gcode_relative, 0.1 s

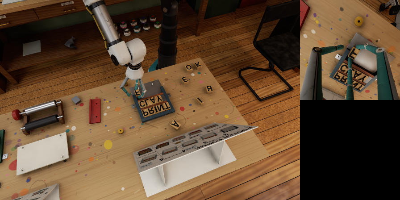R 158 -642 29, -5 -9 -99, 58 81 -10, 47, tips 0 -30 199, 26 15 199, -26 15 199. Base. Camera 559 -1060 839, -32 44 -84, 83 55 -3

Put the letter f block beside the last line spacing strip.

G91 G1 X-0.4 Y-1.0 Z-0.1 A0.0 B0.0 C0.0 S52.2
M100 (index) 0.1 1.1 0.0
M100 (middle) -1.2 0.4 0.0
